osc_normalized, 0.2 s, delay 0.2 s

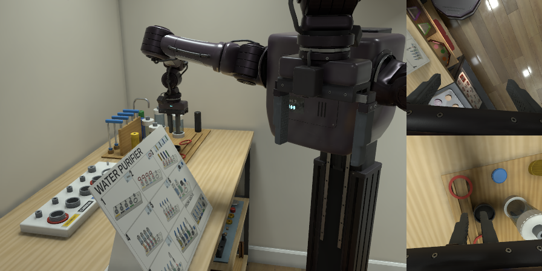R 7 -682 896, 0 1 -100, 44 -90 -1, 19. L 461 221 1178, 0 0 -100, 0 100 0, 110. Base. Camera 917 482 1363, -64 -70 -32, -73 68 -2

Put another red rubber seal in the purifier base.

[-0.274, -0.103, -0.049, -0.013, 0.007, 0.053, 0.65, 0.000, 0.000, 0.000, 0.000, 0.000, 0.000, -1.00, 0.000, 0.000, 0.000]
